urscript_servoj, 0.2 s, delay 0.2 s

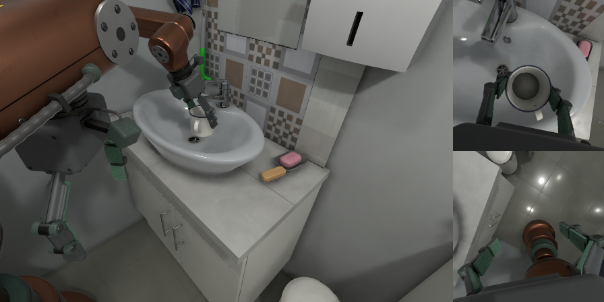R joints 101 35 -63 85 -81 103 -107, 509 31 251, 0 0 -100, 0 -100 0, 138. L joints 91 89 -81 92 -99 79 -109, 624 490 180, 30 30 -90, 71 -71 0, 84. Torso joints 337. Camera 694 -197 553, 2 80 -60, 100 2 5
servoj([1.7679, 0.6143, -1.1018, 1.4798, -1.4065, 1.7920, -1.8721]) # right
rq_move(0) # right
servoj([1.5798, 1.5466, -1.4124, 1.6144, -1.7342, 1.3771, -1.9083]) # left
rq_move(101) # left
set_torso([0.337])

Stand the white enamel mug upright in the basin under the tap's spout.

servoj([1.4157, 1.6956, -1.4536, 1.6240, -1.7196, 1.1606, -2.0280]) # left
rq_move(135) # left
